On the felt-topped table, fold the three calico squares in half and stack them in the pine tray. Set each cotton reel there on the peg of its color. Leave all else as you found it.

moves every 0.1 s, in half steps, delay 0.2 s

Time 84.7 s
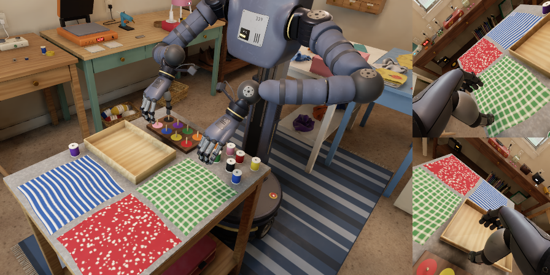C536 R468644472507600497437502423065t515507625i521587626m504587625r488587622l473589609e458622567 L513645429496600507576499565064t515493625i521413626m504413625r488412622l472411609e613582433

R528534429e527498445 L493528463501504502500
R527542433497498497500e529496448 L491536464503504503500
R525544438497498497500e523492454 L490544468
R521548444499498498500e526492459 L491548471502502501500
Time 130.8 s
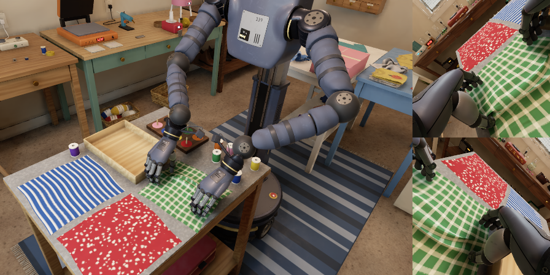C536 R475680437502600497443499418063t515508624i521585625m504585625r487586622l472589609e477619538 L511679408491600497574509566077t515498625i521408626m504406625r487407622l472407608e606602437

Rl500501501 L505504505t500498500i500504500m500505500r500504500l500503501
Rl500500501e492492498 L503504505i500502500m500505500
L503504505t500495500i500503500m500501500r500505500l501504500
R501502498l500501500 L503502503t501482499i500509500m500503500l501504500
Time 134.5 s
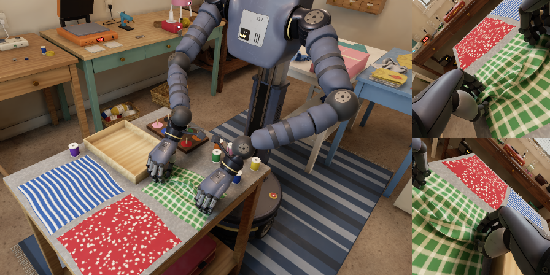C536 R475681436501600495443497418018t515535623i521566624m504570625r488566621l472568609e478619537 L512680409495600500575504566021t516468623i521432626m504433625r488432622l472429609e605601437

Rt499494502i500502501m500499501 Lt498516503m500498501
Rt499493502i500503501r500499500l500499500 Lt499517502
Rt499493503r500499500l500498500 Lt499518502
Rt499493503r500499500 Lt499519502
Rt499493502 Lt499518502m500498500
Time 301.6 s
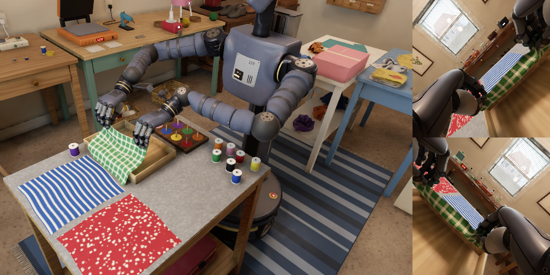C536 R418657478478589460468455417000t516545622i521558625m504554624r487552622l473554609e437633597 L453657453472589463570545556000t516454621i521442625m504444624r487447622l472445609e555628444

R507506514500502500500 L508506517e495498503
R504506509500502500500 L505506512e498500501
R503504505 L503504505498500499500
hold
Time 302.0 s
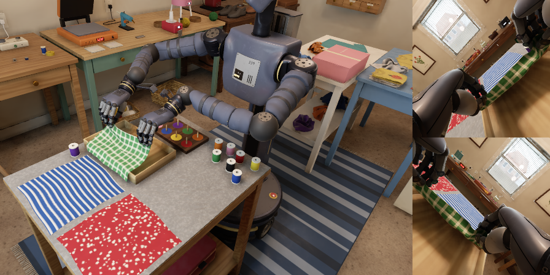C536 R420659481477589460466454418000t516545622i521558625m504554624r487552622l473554609e437634601 L455658457472589463568545557000t516454621i521442625m504444624r487447622l472445609e554628444

hold
hold
hold
hold
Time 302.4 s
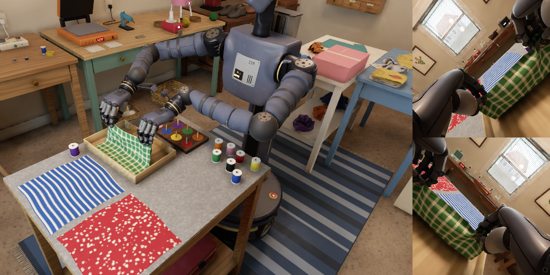C536 R420659482477589460466454418000t516545622i521558625m504554624r487552622l473554609e437635601 L455658457472588462569546557000t516454621i521442625m504444624r487447622l472445609e554629445

hold
hold
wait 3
R501504502495502503500 L501504504497500503500
R502508507490504508500 L504506507492500506500
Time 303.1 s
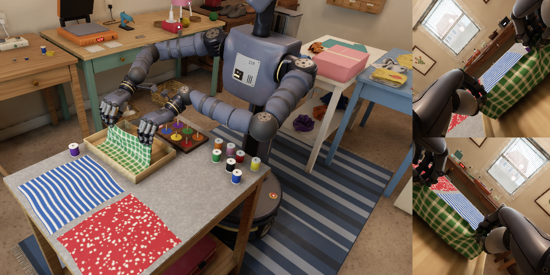C536 R420659482477589460466455418000t516545622i521558625m504554624r487552622l473554609e437634601 L455658457472588462569546557000t516454621i521442625m504444624r487447622l472445609e554629445

R505512512485504510500 L507510512487500509500
R507514512482506512500 L507512514482500512500
R510518515480506511500e516528525 L508516515482500512500
R512520516483504510500e518528526 L510518515485500510500
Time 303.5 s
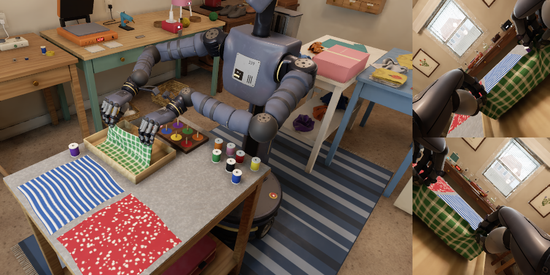C536 R420660483472585455467448422000t516545622i521558625m504554624r487552622l473554609e439638604 L456659458469585457566552554000t516454621i521442625m504444624r487447622l472445609e554630445

R510518515490502508500e513518522 L510516515490500508500
R510518515e508508517 L510516517
R510516515 L510516515
R508518517 L510516515
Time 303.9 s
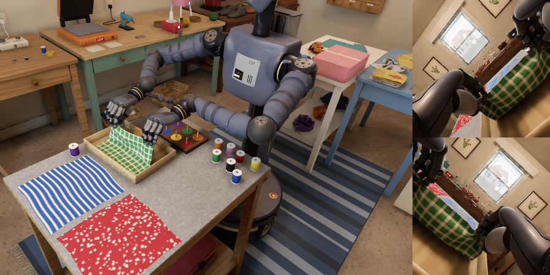C536 R422663486465577447469437429000t516545622i521558625m504554624r487552622l473554609e443644609 L458661461463577448562562548000t516454621i521442625m504444624r487447622l472445609e554633446

R508518517 L510516515
R510516515 L510516515
R511516513505500497500 L508516515505498495500
R509516513510500492500 L509516513510500492500
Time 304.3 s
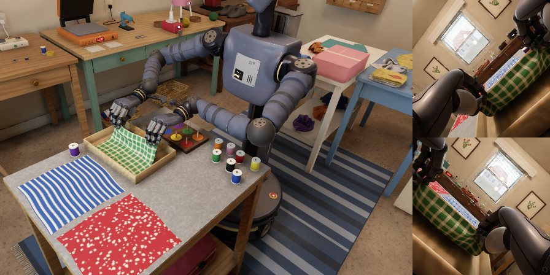C536 R424667489464577447469436429000t516545622i521558625m504554624r487552622l473554609e445646614 L460665465462577448562563547000t516454621i521442625m504444624r487447622l472445609e554636447

R507514512515500490500 L508512510515500492500e501492496
R508510510515500490500 L508510508515500490500
R506508508515500492500 L504506507515500490500
R503506505510500492500 L503506505510500492500
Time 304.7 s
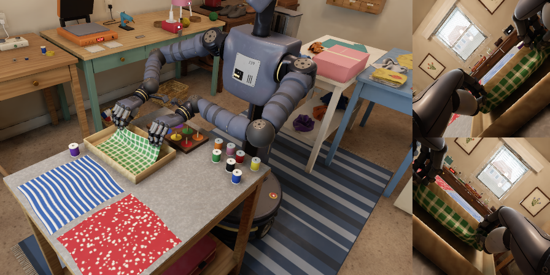C536 R426669492468582452466443426000t516545622i521558625m504554624r487552622l473554609e444643614 L462668468466582453564556552000t516454621i521442625m504444624r487447622l472445609e554637447

R501504502505500495500 L501504502505500497500
L502504501502500499500
hold
hold
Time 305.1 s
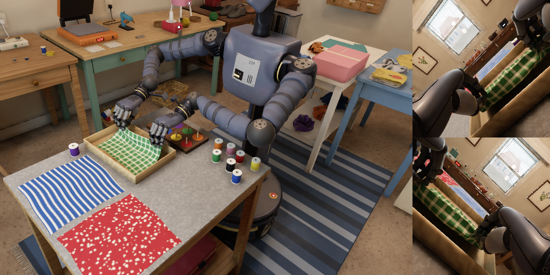C536 R427670493472587458463450421000t516545622i521558625m504554624r487552622l473554609e442640613 L463669469471587460567549556000t516454621i521442625m504444624r487447622l472445609e554637447

R500502500502500499500 L500502500502500499500
R498504499507502496500 L498504499505500497500
R499506498510502494500 L499508498508500494500
R499508498510502492500 L499510498510500492500
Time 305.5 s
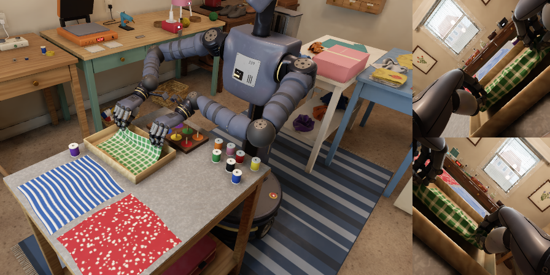C536 R427671494473587460462452421000t516545622i521558625m504554624r487552622l473554609e442640613 L463669469471588461568547556000t516454621i521442625m504444624r487447622l472445609e554637447

R499510498513500489500 L499510496513502491500
R499510496518500488500 L499512496515502490500
R499510496518500488500 L497512495518500488500
R499512496518500488500 L497512495518500488500
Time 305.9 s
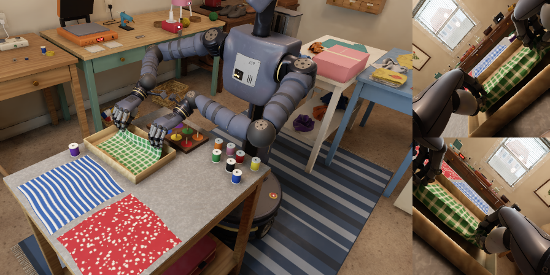C536 R427672493479592468459462417000t516545622i521558625m504554624r487552622l473554609e440638609 L463671469477592469571538559000t516454621i521442625m504444624r487447622l472445609e555637447

R497514497515500490500 L495512495515500490500e499490496
R495512495515500490500 L496514493515500490500e499488496
R493510494515500492500 L496512493515500492500
R494508492512500493500 L496510493512500493500
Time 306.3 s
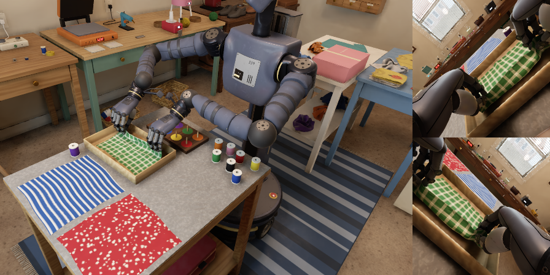C536 R427675493487597480456476413000t516545622i521558625m504554624r487552622l473554609e438637604 L462673468485597480574524563000t516453621i521442625m504444624r487447622l472445609e555636446

R494508492508502494500 L494508492508500494500
R492506490505500495500 L492506492507500496500
R492504490505500495500 L491506489505500495500
R491504489505500497500 L491506487505500495500
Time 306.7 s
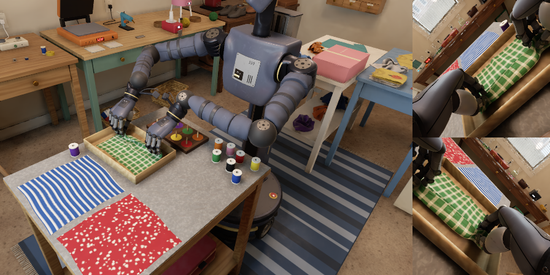C536 R426676492492599487455485412000t516545622i521558625m504554624r487552622l473554609e438636600 L461675467490599488575516565000t516453621i521442625m504444624r487447622l472445609e554636447

R491504489505500497500 L491504487
R492504490 L492502490
R494502492 L496502493
R495502495 L497502495
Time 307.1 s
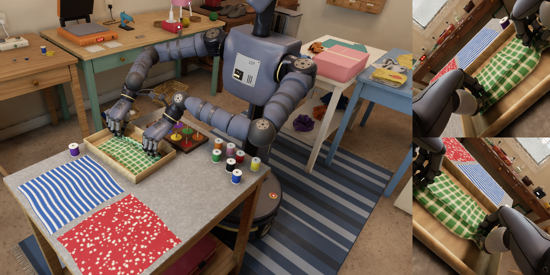C536 R424677490495599491455490411000t516545622i521558625m504554624r487552622l473554609e437636596 L459676465493599492575511565000t516453621i521442625m504444624r487447622l472445609e554636447

hold
hold
L500502500
hold
